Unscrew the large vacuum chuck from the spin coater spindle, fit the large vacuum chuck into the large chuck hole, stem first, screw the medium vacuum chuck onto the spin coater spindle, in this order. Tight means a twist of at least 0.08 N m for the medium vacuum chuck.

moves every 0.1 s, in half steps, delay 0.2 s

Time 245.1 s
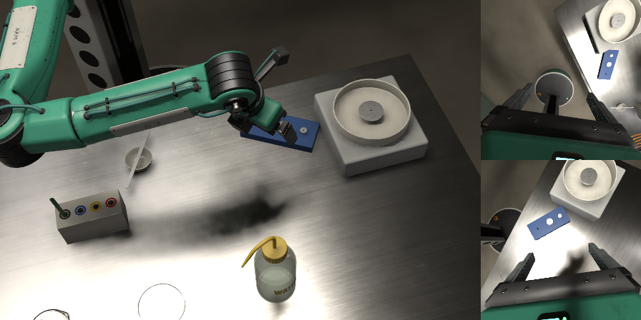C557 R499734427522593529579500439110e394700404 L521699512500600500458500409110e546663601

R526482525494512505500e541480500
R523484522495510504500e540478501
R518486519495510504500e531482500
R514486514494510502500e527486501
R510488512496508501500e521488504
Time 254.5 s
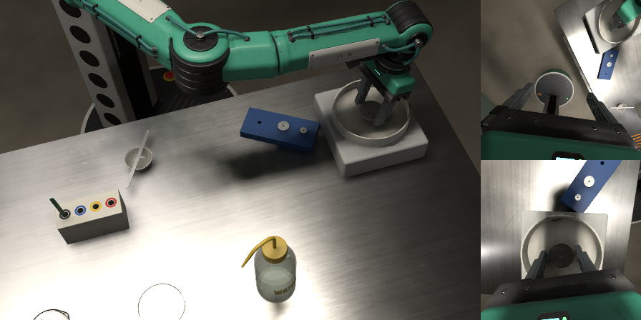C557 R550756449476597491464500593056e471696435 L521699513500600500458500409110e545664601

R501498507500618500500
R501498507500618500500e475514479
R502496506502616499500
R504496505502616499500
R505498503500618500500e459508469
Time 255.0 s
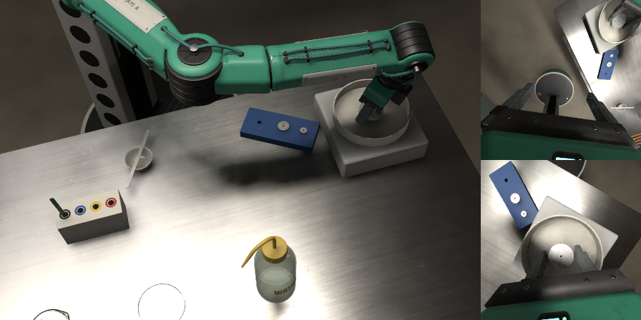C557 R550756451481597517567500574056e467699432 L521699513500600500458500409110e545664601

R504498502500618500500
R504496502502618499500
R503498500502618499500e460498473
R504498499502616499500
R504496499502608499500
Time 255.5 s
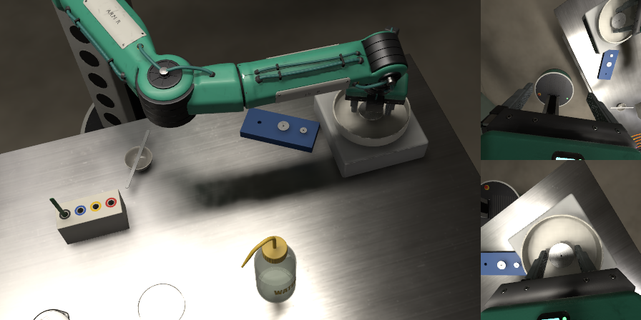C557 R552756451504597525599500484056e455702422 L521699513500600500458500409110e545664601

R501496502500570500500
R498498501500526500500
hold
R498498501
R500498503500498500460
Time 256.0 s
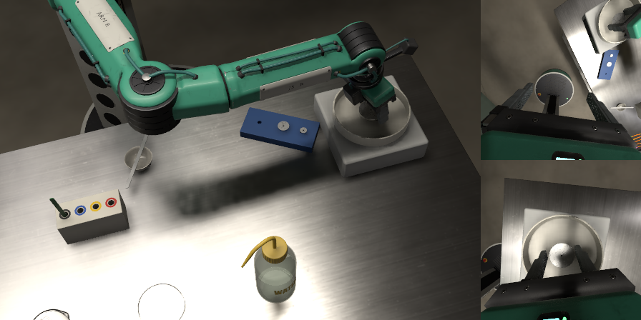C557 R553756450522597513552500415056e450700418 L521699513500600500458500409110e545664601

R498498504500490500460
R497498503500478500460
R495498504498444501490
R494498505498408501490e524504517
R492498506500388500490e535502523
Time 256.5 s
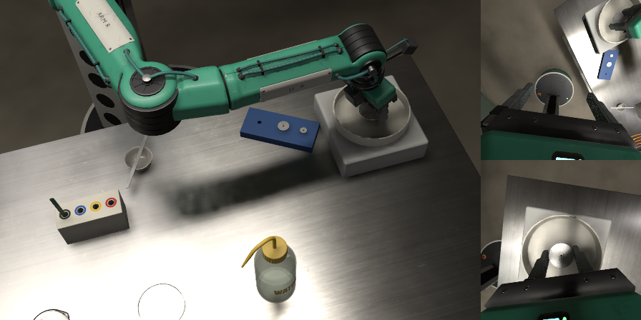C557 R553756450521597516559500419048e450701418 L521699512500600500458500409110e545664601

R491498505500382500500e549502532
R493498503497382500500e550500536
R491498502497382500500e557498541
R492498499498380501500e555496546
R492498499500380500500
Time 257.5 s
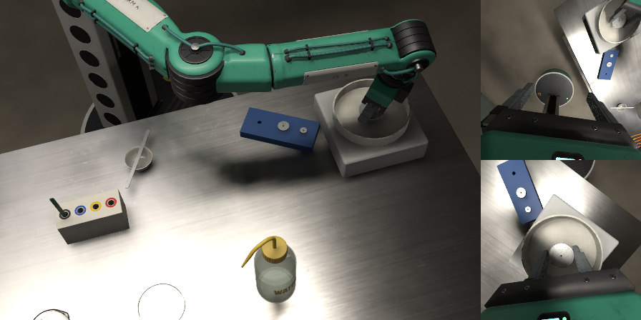C557 R550756450476597510539500592048e470699434 L521699513500600500458500409110e545663601

R499498496499382498500
R501498494499382498500e497484493
R502498496497380500500
R503498497499380498500
R504498499499382498500e470488473
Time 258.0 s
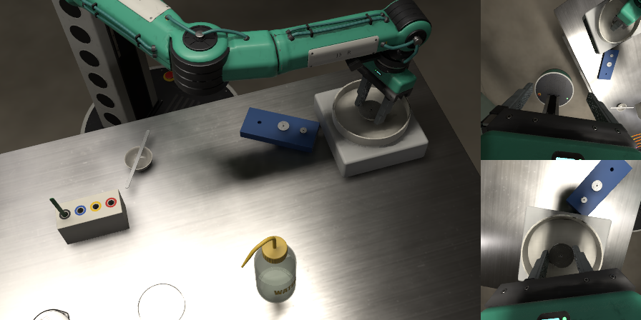C557 R550756448480597484434499575048e470694434 L521699513500600500458500409110e546663601

R506498501499382498500
R504498502499380498500
R505498503499380498500e461498467
R504498505499382498500
R502498506500382497500
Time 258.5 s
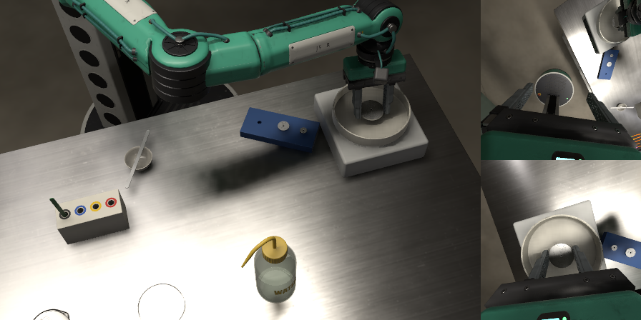C557 R552756448506597475404499473048e462692427 L521699513500600500458500409110e545664601

R501498507502382499500e464506475
R501498507500384500500
R499498508500386500500
R498498507502420499500
R498498504499466498500
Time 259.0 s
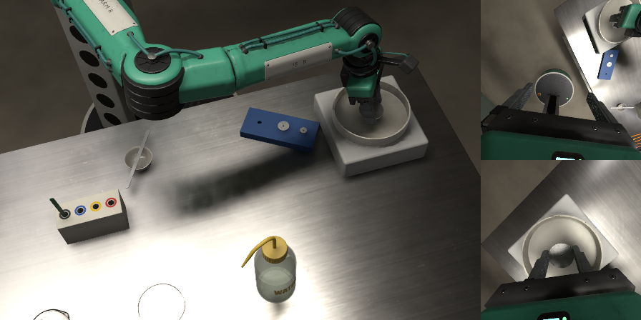C557 R553756449525597495481500402048e452692419 L521699513500600500458500409110e545664601

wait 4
R497498503500500500500
hold
R496498501
hold
hold
R497498500500510500510
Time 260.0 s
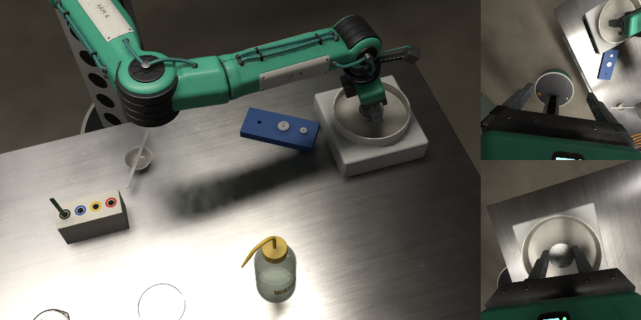C557 R553756450525597504517500401048e450694418 L521699513500600500458500409110e545664601

R497498500500526500508
R497498500500562500500e511490507
R499498498500596500500
R499496498500612500500
R496498498502616499500e541494526
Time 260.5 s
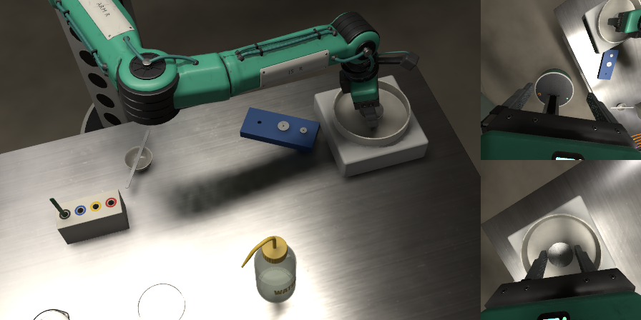C557 R553756449525597496484500401056e451693418 L521699512500600500458500409110e545664601

R495498497502618499500
R493498498500620500500e548498533
R493500501500620500500
R493498501500618500500e549506538
R491498502500618500500
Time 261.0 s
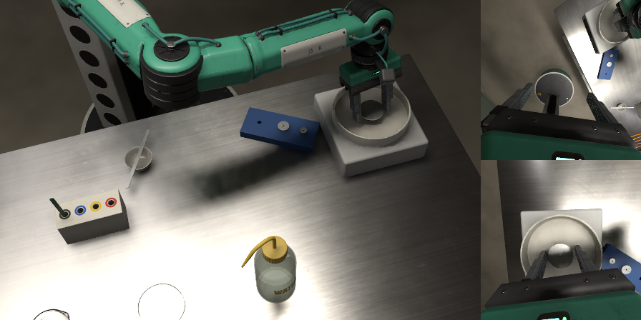C557 R552756448508597476405500470056e460691425 L521699512500600500458500409110e546663601

R493496503500618500500
R492498506500618500500e538514534
R492500506500618500500e531512529
R495498507500618500500e520516522
R495498507500618500500e511518514
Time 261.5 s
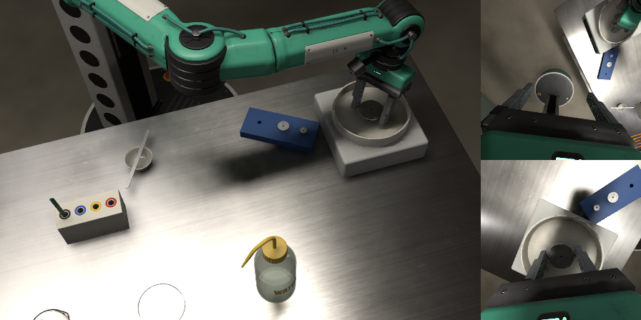C557 R550757448481597482431500573056e470694433 L521699513500600500458500409110e545664601

R496500508500618500500e502522506
R498498507502618499500e496518495
R499498506502618499500
R501498507500620500500
R502498506500620500500e471512474
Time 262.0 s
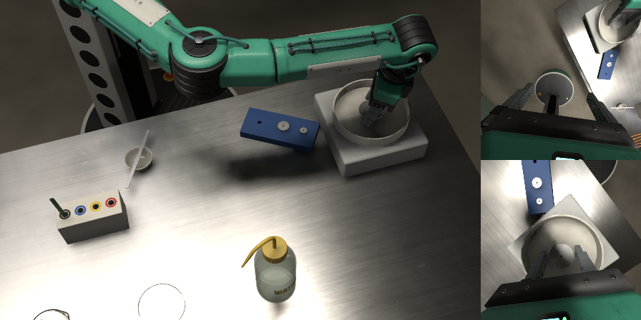C557 R550757450476597509535500594056e470698434 L521699513500600500458500409110e545664601

R504498505500618500500
R503496503502618499500
R503498503502618499500e454504465
R506496501502618499500
R506496501500618500500
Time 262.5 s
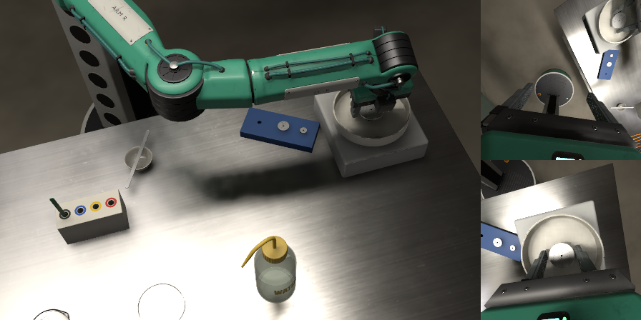C557 R551757451497597526600500509056e461701426 L521699513500600500458500409110e545664601

R504498499500618500500
R503498500502612499500e475494485
R500496500502576499500
hold
R500498503500506500500
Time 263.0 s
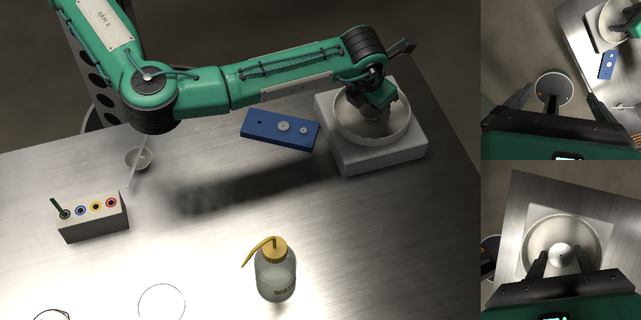C557 R553757450521597515558500418056e450700419 L521699512500600500458500409110e545664601

hold
R498498501
R498498501500498500460
R498498501500492500460
R498498501500480500460
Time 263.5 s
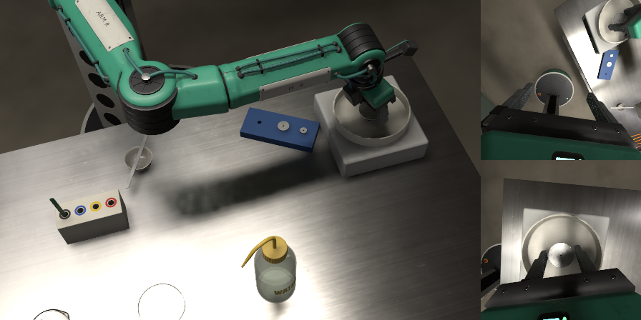C557 R553756450522597514552500415056e450700418 L521699512500600500458500409110e545664601

R497498503498446501490
R495498504497410500490
R494498505499390498490e536504522
R493498503500384500500e545500530
R493498503499382498500e549500535
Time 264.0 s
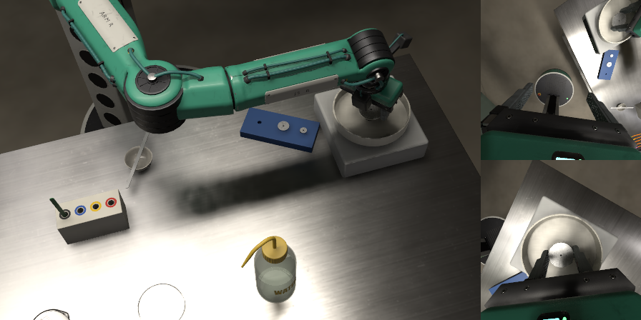C557 R552756450512597523587500450048e452701420 L521699513500600500458500409110e545664601

R491500502499382498500e556498540
R493500501497382500500e557494544
R492500499499380498500
R493500498499380498500
R493500498499380498500e538488534
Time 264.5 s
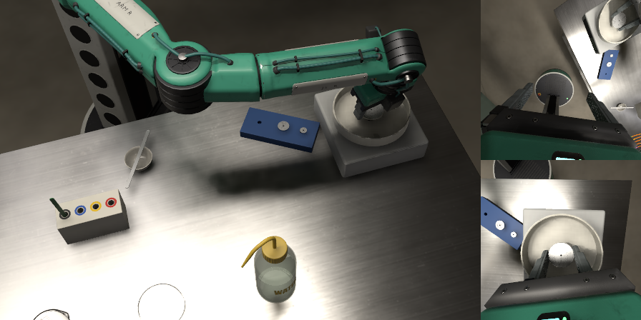C557 R551756450486597522583500555047e464700429 L521699513500600500458500409110e545663601

R495500497500382500500
R495500497498382501500
R496500495497382500500e510486510
R496500495499382498500
R499498496497380500500
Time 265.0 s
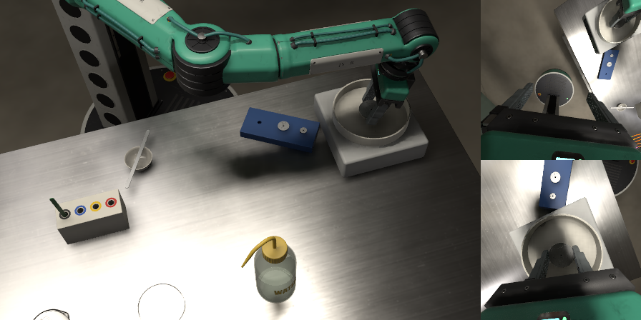C557 R550756449474597497487500599047e472697436 L521699513500600500458500409110e545664601

R499498496497380500500e489484486
R500498497497382500500
R502498499499382498500
R503498500499380498500e469492471
R503498500499380498500
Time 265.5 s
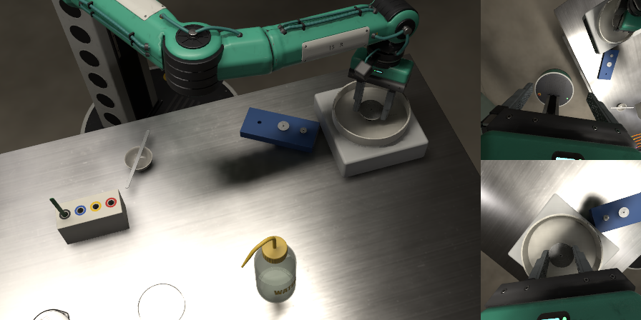C557 R551756448491597476405500532047e468692432 L521699513500600500458500409110e545664601

R503498503499382498500
R503498503499382498500e462502469
R501498504500382500500
R499498506500382500500
R499498506499382498500e471508480
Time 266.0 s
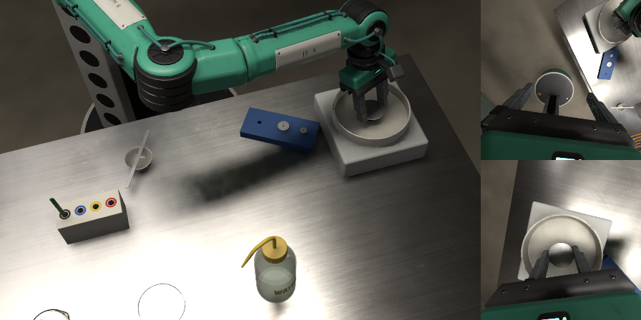C557 R553756448518597482430500429047e458691423 L521699513500600500458500409110e546663601

R498498507499384498500
R497498505499416498500
R498498504499462498500
hold
hold
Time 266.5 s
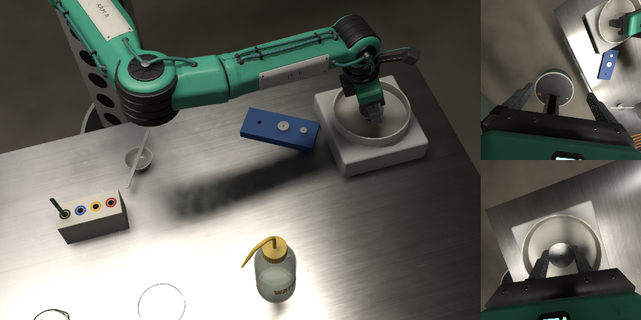C557 R553756450525597504515500401047e450693418 L521699512500600500458500409110e545664601

R498498501500502500510
R498498501500510500509
R497498500500526500500
R497496500500560500500
R499496498500594500500e524486514
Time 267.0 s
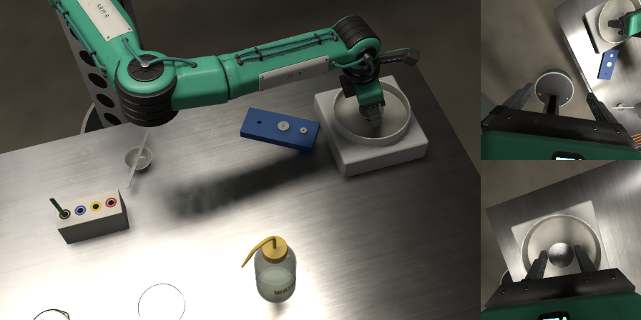C557 R553756449525597503510501401056e450694418 L521699512500600500458500409110e545664601

R499498498500612500500
R497498500500618500500
R496498498500618500500e546498532
R494498499500618500500
R493498501498620501500e550502536
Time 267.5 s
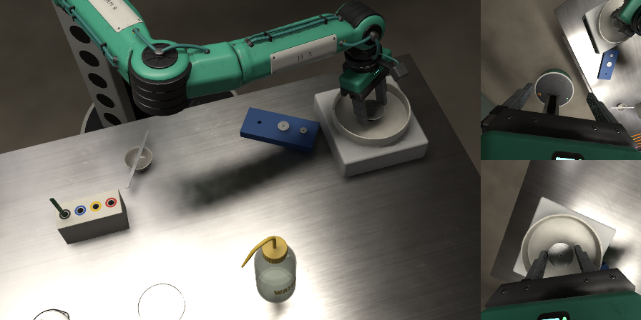C557 R552756448517597482427501432056e456691422 L521699513500600500458500409110e545664601

R493498501498618501500
R494496502500618500500e543508537
R493500503500618500500
R493498503500618500500
R492498506500618500500e527516527
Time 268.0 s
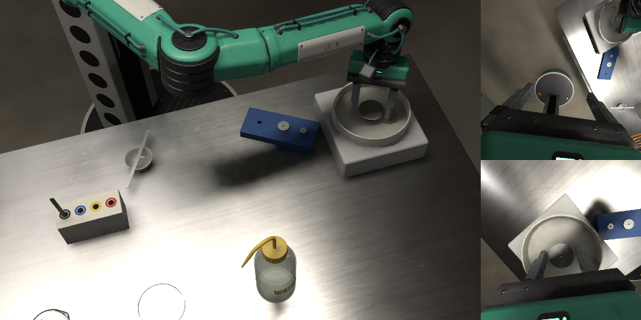C557 R551756448491597476407500536056e467692431 L521699513500600500458500409110e545664601

R493498508500620500500e516512520
R495498507500618500500e514516514
R498498507500618500500e502520506
R498498507500618500500
R498498507500618500500e487516487
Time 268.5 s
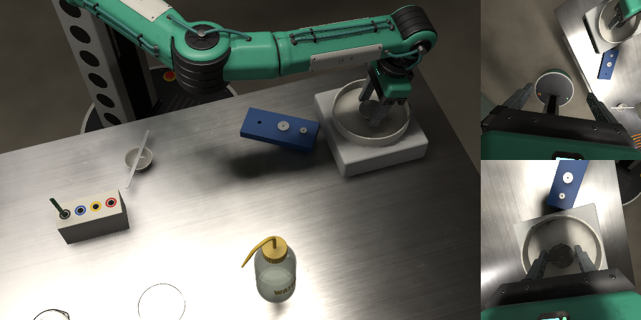C557 R550756449474597498492500600056e472696436 L521699513500600500458500409110e545664601

R501498507500618500500
R502496506499618498500e470514473
R504498505500618497500
R503498503502618499500e457508466
R504498502502618499500
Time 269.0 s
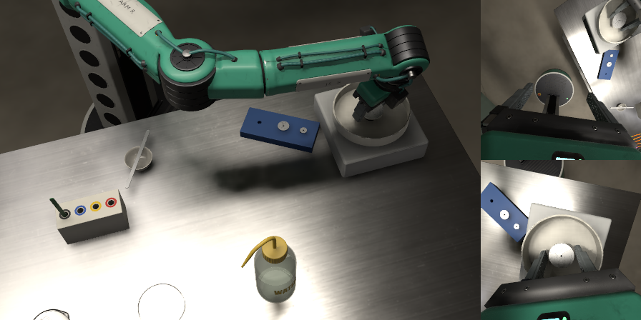C557 R551756451487597521586500551056e466700430 L521699513500600500458500409110e545664601

R504496502502618499500
R504498502502618499500e467498475
R504496499502618499500
R504496499502612499500
R502498499503574500500
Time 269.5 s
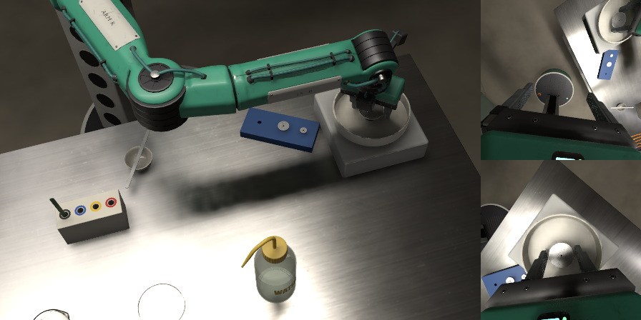C557 R552756450514597521584500446056e453701420 L521699512500600500458500409110e545664601

R498498501500530500500
hold
R500498503500500500500
hold
R498498501500498500460
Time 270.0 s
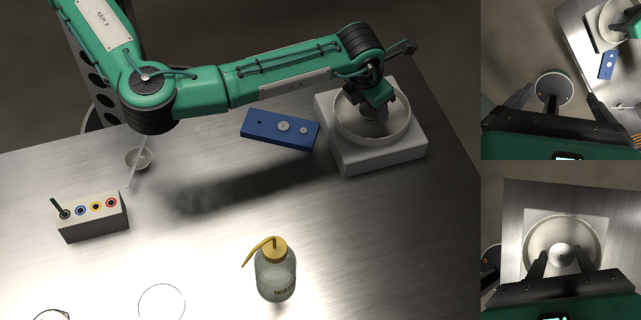C557 R553756450522597513552500415056e450700418 L521699512500600500458500409110e545664601

R497498503500492500460
R497498503500480500460
R497498503498448501490e516502510
R495498504498412501490
R494498505498390501490
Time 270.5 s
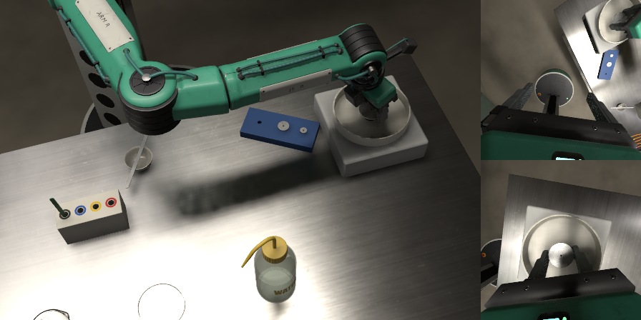C557 R553756450521597515558500419048e450700418 L521699513500600500458500409110e545664601

R493498503500382500500e545502530
R493498503500382500500e553498537
R493498501497382500500e557496541
R493498501499382498500
R493498498500382500500
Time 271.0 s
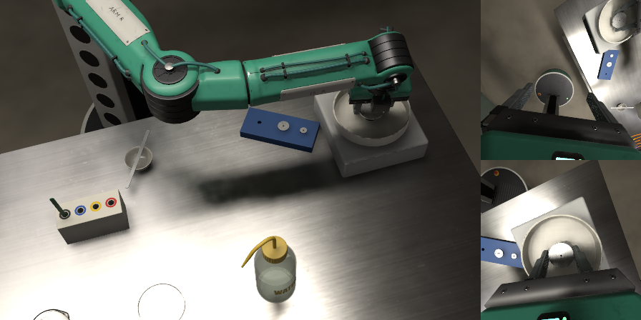C557 R551756451496596526599500514048e459701424 L521699513500600500458500409110e545664601

R493498498497380500500e546488540
R495498497499380498500
R496498495500382500500
R496498495498382501500e520486522
R499498496497382500500
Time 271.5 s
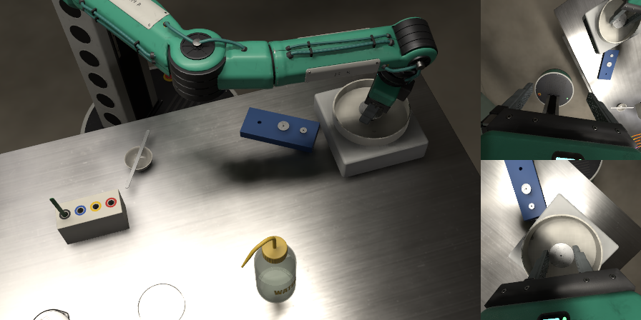C557 R550756450475597508530500595048e470698434 L521699513500600500458500409110e545664601

R499498496497382500500e501484502
R500498497499382498500
R500498497497382500500e489484486
R503498497497380500500
R503498500499380498500
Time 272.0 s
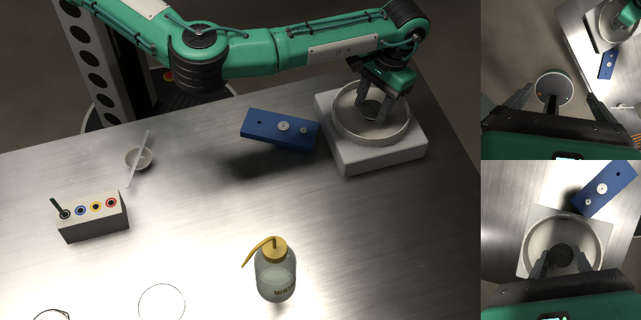C557 R551756448482597482428499569048e471694434 L521699513500600500458500409110e546663601

R503498500499382498500e465490469
R504498502499382498500
R503498503499382498500
R504498505500382500500e458502470
R502498506500382500500
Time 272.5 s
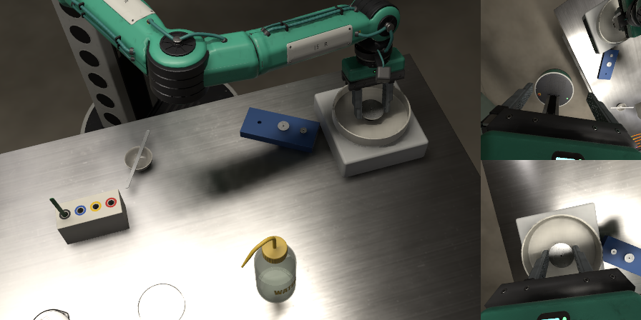C557 R552756448508597475406499465048e462691427 L521699513500600500458500409110e545664601

R501498507500382500500
R501498507500384500500e472510481
R498498507500386500500
R497498505500416500500
R497498503500462500500
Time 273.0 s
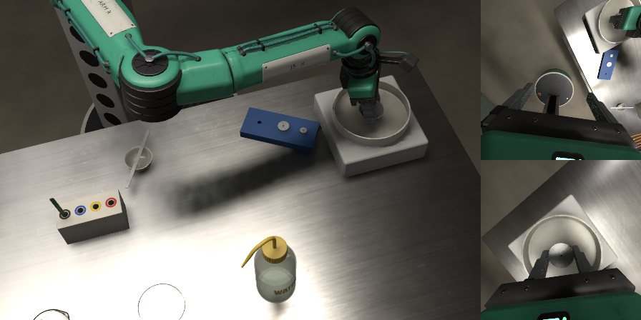C557 R553756449526597497489500401048e452692419 L521699512500600500458500409110e546664601

hold
R497498503
R497498503500502500510
R498498501500508500508
R497498500500516500500
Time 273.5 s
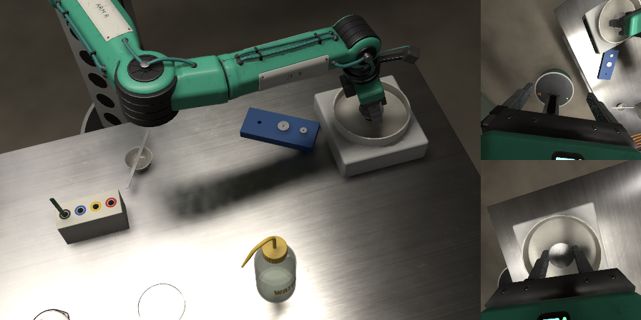C557 R553756450526597504516500401048e450694418 L521699513500600500458500409110e545664601

R498496501500546500500e513490507
R499496498500584500500
R499496498500606500500
R497498500500616500500e539492525
R496498498500618500500
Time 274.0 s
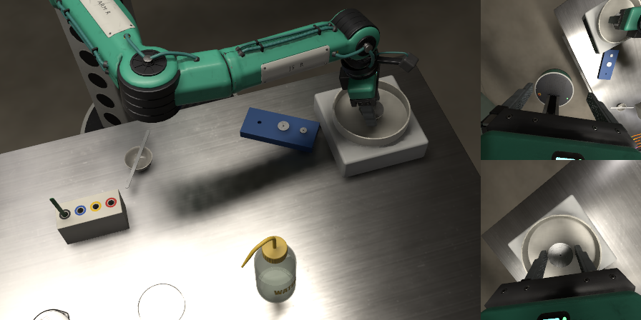C557 R553756449525597492471500404056e451692419 L521699512500600500458500409110e545664601

R494498499500618500500
R494498499500620500500e549502538
R494498499500620500500
R493498501500618500500e546508537
R490500503500618500500
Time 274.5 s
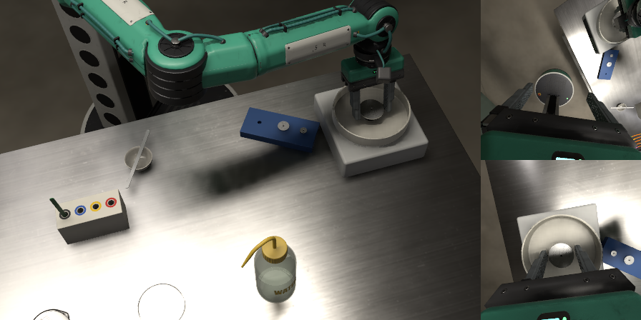C557 R552756448504597474401500484056e462691426 L521699512500600500458500409110e545664601

R493496503500618500500e531512532
R494498505500618500500e530514530
R493498508500618500500e522516524
R493498508500618500500e513518516
R498496507500618500500e505514509
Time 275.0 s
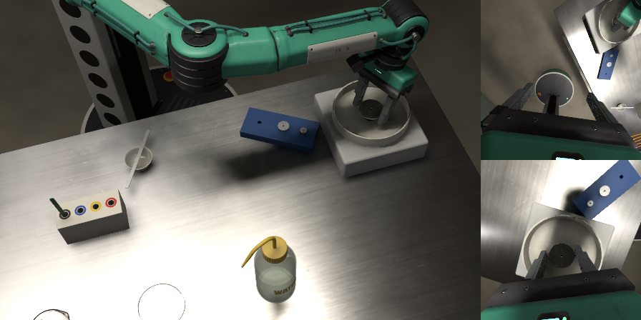C557 R550756448479597485442500581056e471693434 L521699513500600500458500409110e545663601

R498498507500618500500
R499498506500618500500
R499498506502618499500e479518481
R501498507502620499500
R502498506500620500500e466512471
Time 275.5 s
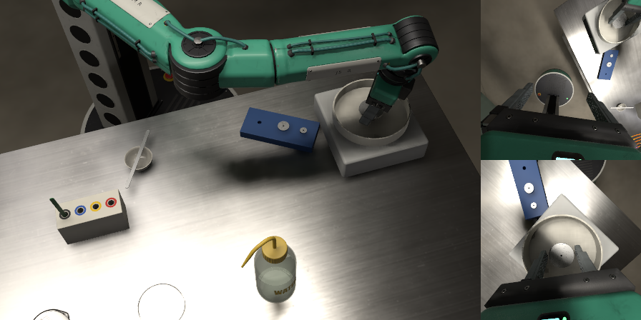C557 R550756450477597512547500588056e470698434 L521699513500600500458500409110e545664601

R504498505500618500500
R505498503500618500500e455506467
R504498502502618499500
R503496500502618499500
R504496499502618499500e465492477
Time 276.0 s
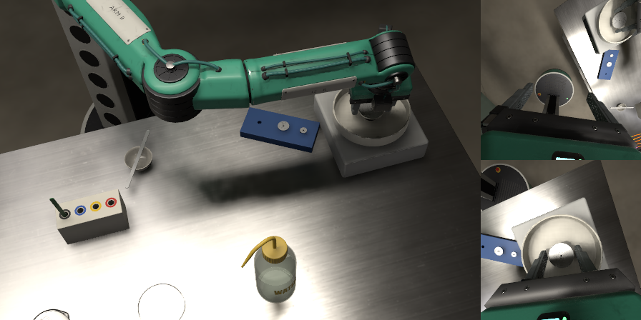C557 R552756451501597526600500496056e459700425 L521699513500600500458500409110e545664601

R504498499500616500500
R503496500500592500500
R500498503502546499500
hold
R498498501500502500500
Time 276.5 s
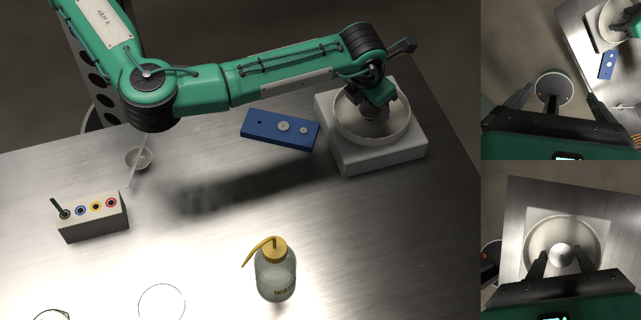C557 R553756450522597514554500416056e450699418 L521699513500600500458500409110e545664601

hold
hold
R498498501500490500460
R497498503500474500460
R495498504498438501460
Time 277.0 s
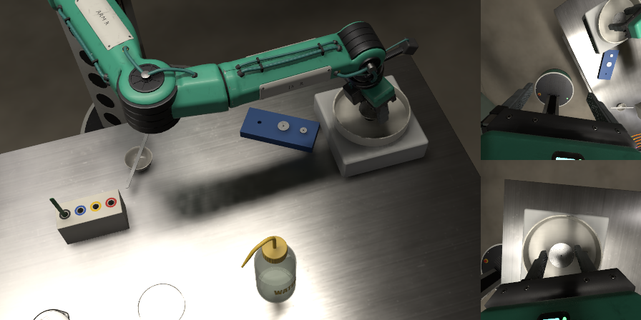C557 R553756450522597514553500415056e450699418 L521699512500600500458500409110e545664601

R494498505498404501490
R494498505499388498490e537502524
R494498505499384498490
R493498503497382500500
R491498502497380500500
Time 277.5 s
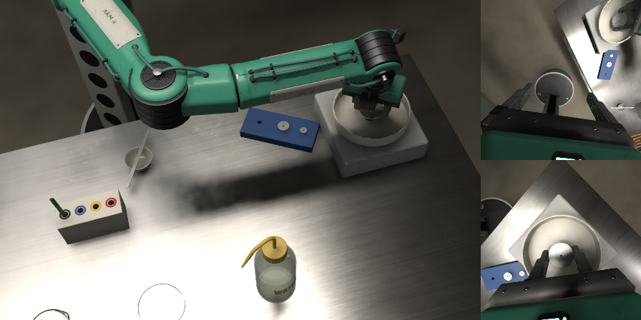C557 R552756451506596525597500474048e454700421 L521699512500600500458500409110e545664601

R493498501499380498500e552494542
R492498499500382500500
R493498498497382500500
R495498497499380498500e535490533
R495498497500380500500
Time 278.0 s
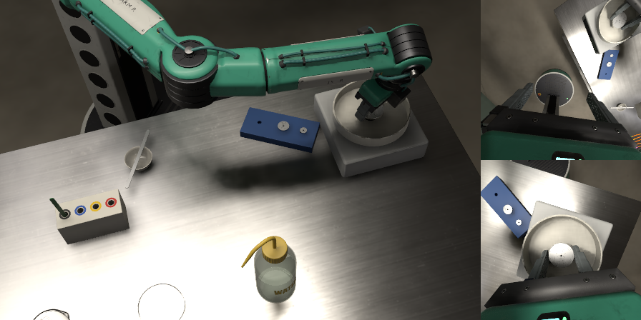C557 R551755450480597517566500575048e467699431 L521699513500600500458500409110e545664601

R496498495498382501500e522484521
R498498494497382500500
R499498496499382498500
R499498496497382500500e494484492
R502498496497380500500
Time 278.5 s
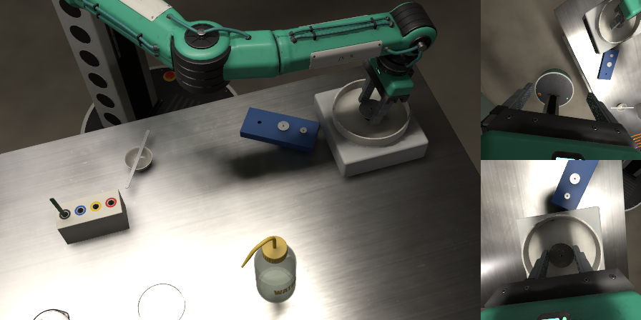C557 R550755449476597490461499592048e472695435 L521699513500600500458500409110e545664601

R503498497499380498500
R504498499499382498500e473492473
R503498500499382498500
R504498502499382498500e462492469
R505498503499382498500
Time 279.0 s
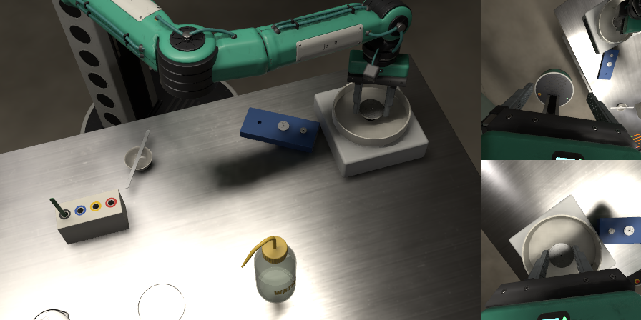C557 R552755448498597474400499505048e466692430 L521699513500600500458500409110e545664601

R504498505499382498500
R502498506500380500500e462506472
R501498507500382500500
R501498507500384500500
R499498508500388500500e480514488
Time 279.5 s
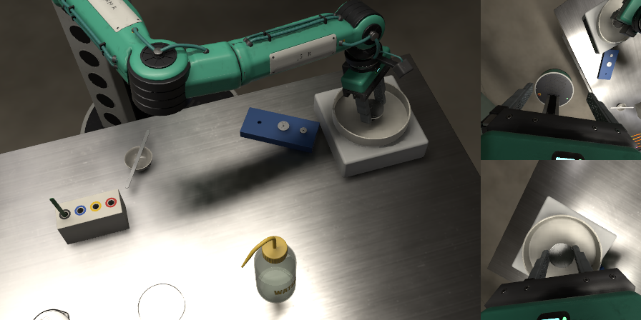C557 R553755449522597487452500412048e455691421 L521699512500600500458500409110e546663601

R499498506500426500500
R498498504500470500500
hold
hold
R498498501500512500510
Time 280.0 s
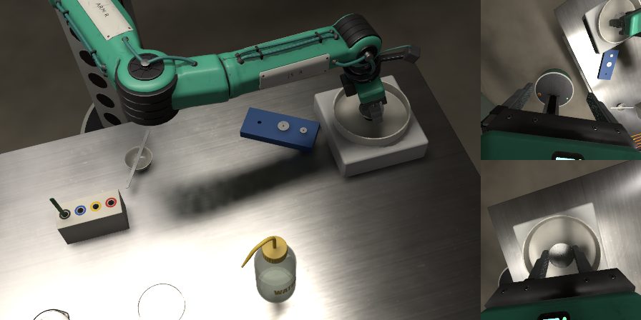C557 R553755450525597504516500401048e450693418 L521699513500600500458500409110e545664601

R498498501500528500508
R499498498500560500500
R499496498500594500500e524490514
R497496497500612500500
R496498498500616500500e540490527
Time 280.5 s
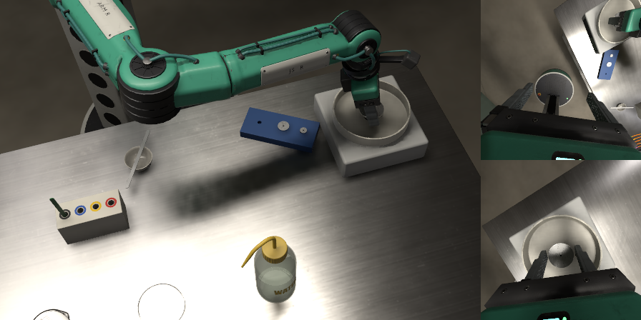C557 R553756449525597496483500401056e451693419 L521699512500600500458500409110e545664601

R494498499500618500500
R494496499500620500500
R493498501500620500500e549504538
R493500501500618500500
R491498502500618500500e542508536
